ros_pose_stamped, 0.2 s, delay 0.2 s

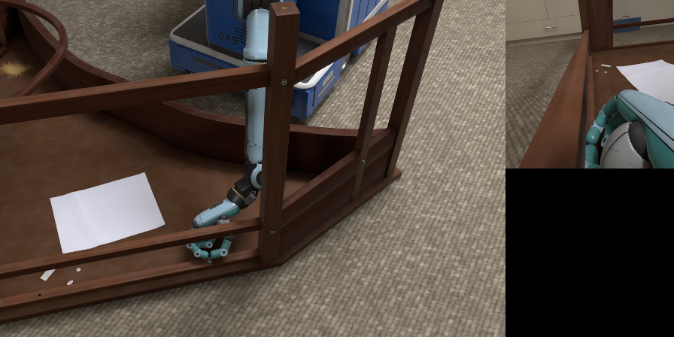R 972 312 49, 56 31 -77, 48 -88 0, 0, tips 20 45 126, 23 66 128, 7 51 84, -12 49 74, -26 48 67. Camera 1666 823 1287, -60 -34 -72, -51 86 2
pose: {position: {x: 0.9721, y: 0.3125, z: 0.0487}, orientation: {x: -0.912, y: -0.234, z: -0.327, w: 0.085}}
gripper: {position: 0.0000}
thumb: {thumb_x: 0.0204, thumb_y: 0.0450, thumb_z: 0.1260}
index: {index_x: 0.0230, index_y: 0.0660, index_z: 0.1279}
middle: {middle_x: 0.0074, middle_y: 0.0515, middle_z: 0.0839}
ring: {ring_x: -0.0119, ring_y: 0.0492, ring_z: 0.0740}
little: {little_x: -0.0256, little_y: 0.0479, little_z: 0.0666}

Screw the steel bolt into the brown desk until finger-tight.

pose: {position: {x: 0.9746, y: 0.3128, z: 0.0482}, orientation: {x: -0.871, y: -0.356, z: -0.315, w: 0.127}}
gripper: {position: 0.0061}
thumb: {thumb_x: 0.0203, thumb_y: 0.0389, thumb_z: 0.1282}
index: {index_x: 0.0218, index_y: 0.0737, index_z: 0.1299}
middle: {middle_x: 0.0073, middle_y: 0.0519, middle_z: 0.0877}
ring: {ring_x: -0.0119, ring_y: 0.0474, ring_z: 0.0784}
little: {little_x: -0.0254, little_y: 0.0462, little_z: 0.0705}
